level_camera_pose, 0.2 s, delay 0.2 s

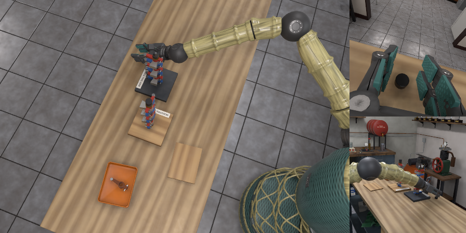R -121 1310 841, -81 50 31, 35 0 94, 44. Camera 1364, 4 93 37, 100 -4 0
R470828460419550531535500594044

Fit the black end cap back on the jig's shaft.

R470833460
